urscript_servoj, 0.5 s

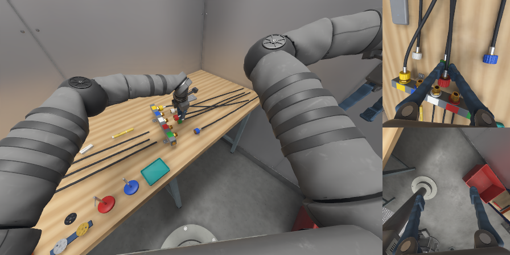R joints 106 -9 74 107 23 129 31, 351 -531 310, 0 0 -100, 0 -100 0, 124. L joints 97 3 -112 62 -113 79 -27, 688 -7 79, 30 3 -95, -87 -41 -29, 11. Camera 100 -8 578, 69 -7 -72, -10 -99 0
servoj([1.8470, -0.1657, 1.2840, 1.8653, 0.3938, 2.2549, 0.5488]) # right
rq_move(0) # right
servoj([1.6894, 0.0582, -1.9530, 1.0877, -1.9662, 1.3821, -0.4749]) # left
rq_move(232) # left

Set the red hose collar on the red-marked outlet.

servoj([1.8463, -0.1662, 1.2830, 1.8664, 0.3949, 2.2544, 0.5487]) # right
servoj([1.7143, 0.1341, -1.9713, 1.3380, -2.0296, 1.3726, -0.2872]) # left
rq_move(255) # left
